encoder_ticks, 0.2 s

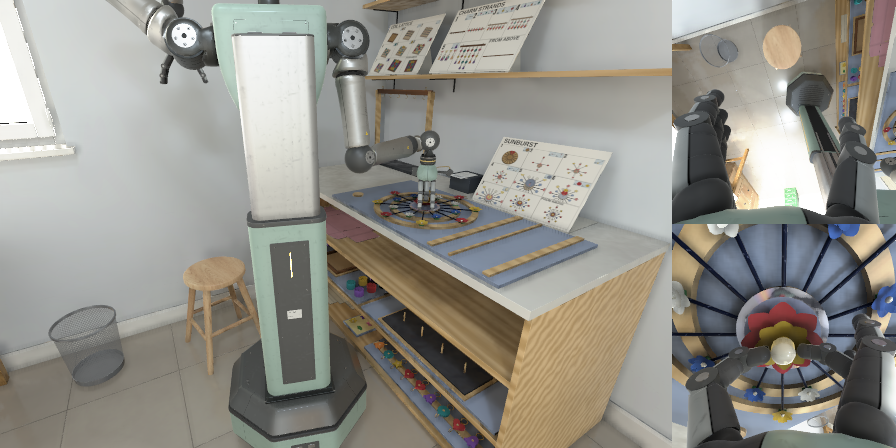R joints -14 -1 57 106 55 -103 92, 131 -561 853, -2 0 -100, -93 37 2, 27, tips 0 -23 127, 23 81 144, 0 21 130, -23 80 144. L joints 161 52 -139 121 -83 39 -127, 411 330 1315, 0 0 -100, 0 -100 0, 126, tips 0 76 145, 23 -74 147, 0 -74 147, -23 -74 147. Torso joints 890. Base. Camera -1118 34 1308, 91 -17 -38, -19 -98 -2
1885,2037,2693,3254,2669,877,3093,27,0,-23,127,23,81,144,0,21,130,-23,80,144,3880,2638,468,3424,1099,2489,606,126,0,76,145,23,-74,147,0,-74,147,-23,-74,147,890,0,0,2048

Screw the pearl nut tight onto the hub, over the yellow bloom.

1883,2038,2690,3256,2669,874,3097,30,0,-26,127,23,82,144,0,22,129,-23,81,144,3880,2638,468,3423,1099,2489,606,126,0,76,145,23,-74,147,0,-74,147,-23,-74,147,890,0,0,2048
